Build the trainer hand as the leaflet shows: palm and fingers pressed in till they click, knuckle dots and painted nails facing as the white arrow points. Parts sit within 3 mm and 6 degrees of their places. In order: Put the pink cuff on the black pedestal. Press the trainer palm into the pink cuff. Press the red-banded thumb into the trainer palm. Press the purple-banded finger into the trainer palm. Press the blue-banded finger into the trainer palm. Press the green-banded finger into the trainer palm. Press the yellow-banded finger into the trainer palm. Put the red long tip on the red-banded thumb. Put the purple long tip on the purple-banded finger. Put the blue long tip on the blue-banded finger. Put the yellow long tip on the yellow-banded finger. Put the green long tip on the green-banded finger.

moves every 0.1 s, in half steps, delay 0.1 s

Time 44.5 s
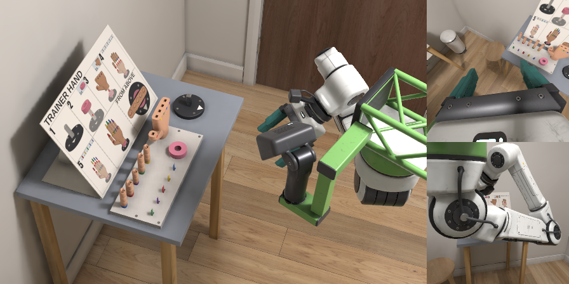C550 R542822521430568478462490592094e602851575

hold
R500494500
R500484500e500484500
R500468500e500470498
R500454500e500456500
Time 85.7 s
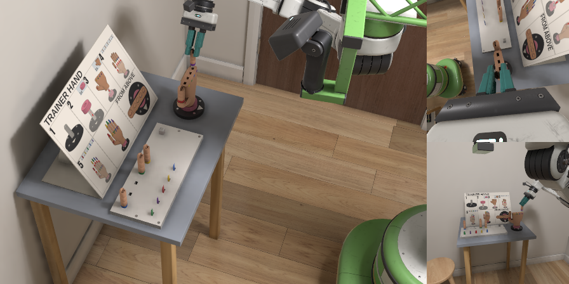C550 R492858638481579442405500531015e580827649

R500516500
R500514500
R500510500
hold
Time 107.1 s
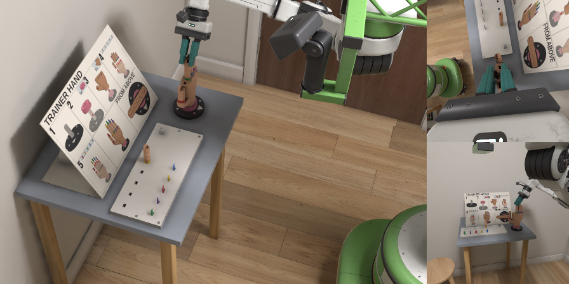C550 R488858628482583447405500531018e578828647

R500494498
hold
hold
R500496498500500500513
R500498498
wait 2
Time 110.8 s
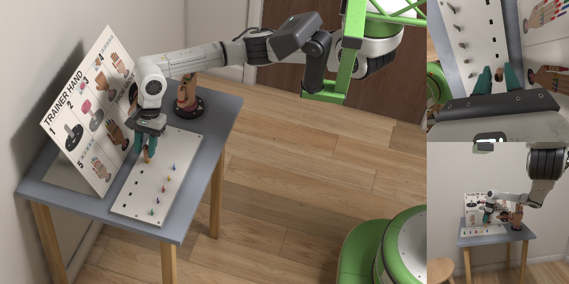C550 R460893572491595471405500531031e541834623

R500500502500500500479
hold
hold
hold
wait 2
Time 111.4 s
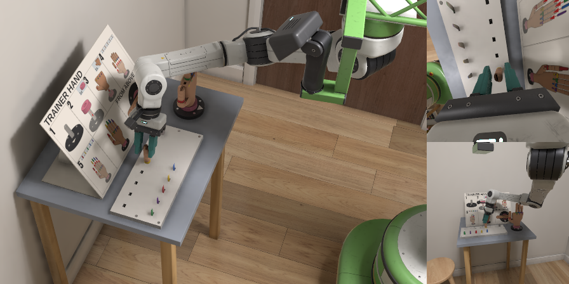C550 R460893572491595471405500531031e541834623

hold
hold
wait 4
R500492500
R500484500
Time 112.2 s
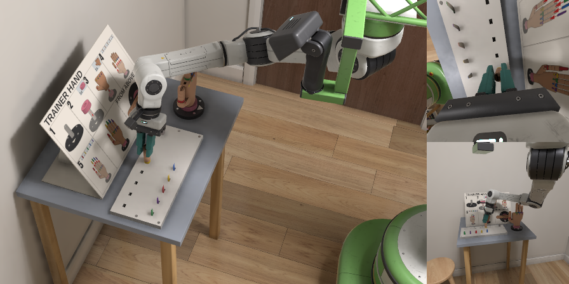C550 R460893572491595471405500531017e541834623

R502468500
R504454504
R511434520
R519420539
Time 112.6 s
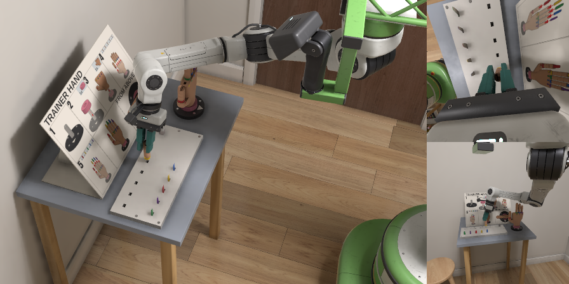C550 R461885572490595471405500531017e542830626

R528416555
R534422563
R538430571
R538434575e543480541
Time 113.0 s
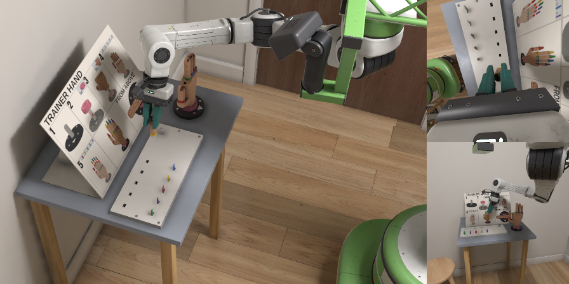C550 R466871583490595471405500531017e546825634

R540436579
R542440579
R542444581
R544450583
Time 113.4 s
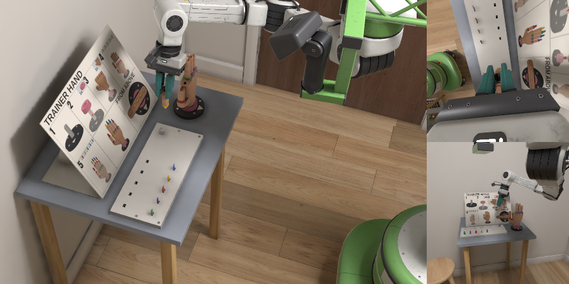C550 R474857599490595471405500531017e556820643

R544460583
R542474581
R532500563
R523524543
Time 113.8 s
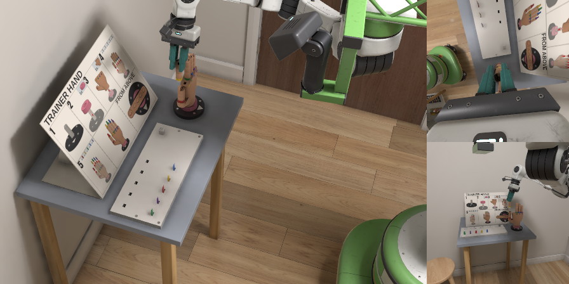C550 R483849616490595471405500531017e567816649

R511536520
R504534508
R500526500
R500516500
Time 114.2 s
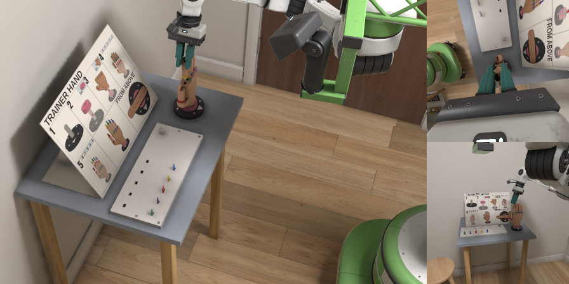C550 R486855622491595471405500531017e571818650

hold
R500502500
hold
hold
hold
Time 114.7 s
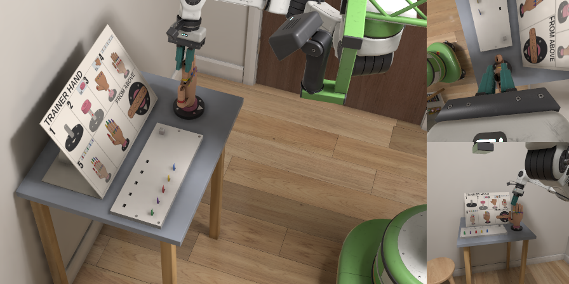C550 R486857622491595471405500531017e572820650

R500504500
R500510500
R500514500
R500514500e502516494
R500510500e500514494
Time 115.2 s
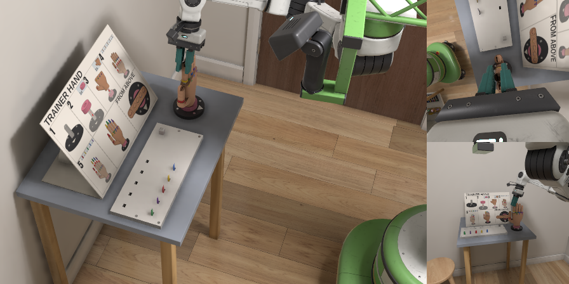C550 R486859622491595471405500531017e572820649

Re500504498
hold
hold
R500506500
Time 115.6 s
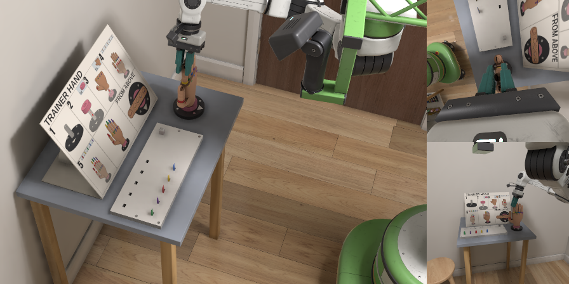C550 R486860622490595471405500531017e572822649

R500512500
R502514500
R502516500
hold
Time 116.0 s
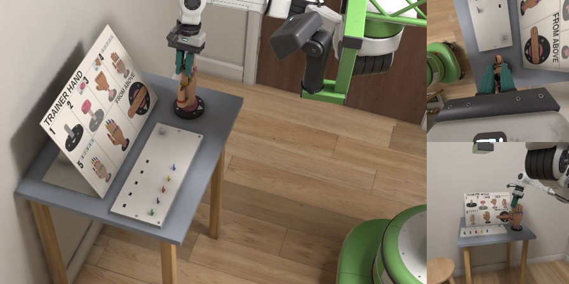C550 R486861622490595471405500531017e572822649

R500516498
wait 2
R500504498
R500496498
R500494498
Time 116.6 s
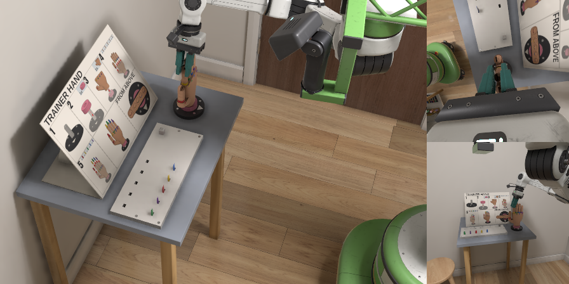C550 R486862622490595471405500531017e572822649

hold
hold
R500496500500500500513
R500498500
R500500500
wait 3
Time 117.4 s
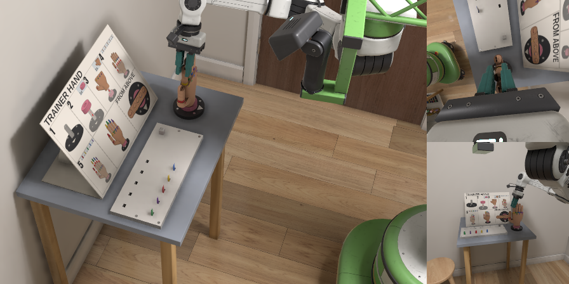C550 R486862622490595471405500531023e572822649

hold
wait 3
R502492498
R502484498
R500468500
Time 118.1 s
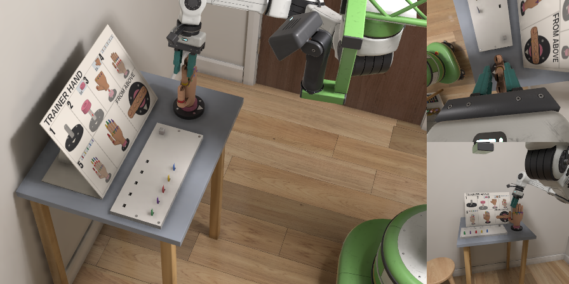C550 R486861622490595471405500531030e572822649

R498454496500500500484
R497448480
R493456458502500500500
R490478430504500498500
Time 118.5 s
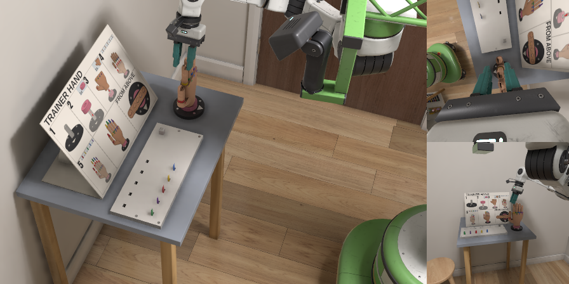C550 R486852619490595471405500531026e570818650

R487504410e459510481
R485526400502500498500e457524473
R485538402504500498500e455526469
R485544404506500498500
